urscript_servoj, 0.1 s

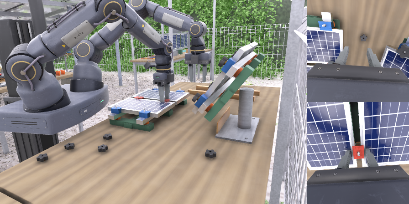R joints -28 67 19 75 -39 60 79, 455 134 82, 0 0 -100, 26 97 0, 40. L joints 4 48 8 68 -28 67 -92, 596 232 149, 0 0 -100, 97 -26 0, 50. Torso joints 579. Base. Camera 672 -834 362, -26 92 -29, 97 25 -5
servoj([-0.4918, 1.1710, 0.3282, 1.3066, -0.6854, 1.0416, 1.3833]) # right
rq_move(162) # right
servoj([0.0775, 0.8438, 0.1438, 1.1847, -0.4966, 1.1683, -1.6054]) # left
rq_move(140) # left
set_torso([0.579])
set_base([0.000, 0.000, 0.0000])

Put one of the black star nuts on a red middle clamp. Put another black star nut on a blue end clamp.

servoj([-0.4937, 1.1699, 0.3289, 1.3048, -0.6833, 1.0457, 1.3830]) # right
rq_move(144) # right
servoj([0.0781, 0.8430, 0.1424, 1.1850, -0.4944, 1.1687, -1.5991]) # left
set_base([0.000, 0.000, 0.0004])
